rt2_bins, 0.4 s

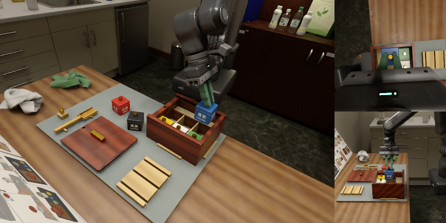R 456 149 195, 4 45 -89, 100 -9 0, 14. Base. Camera 974 274 539, -70 -36 -61, -51 86 8

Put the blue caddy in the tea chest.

0 128 129 112 128 128 128 255 128 128 128
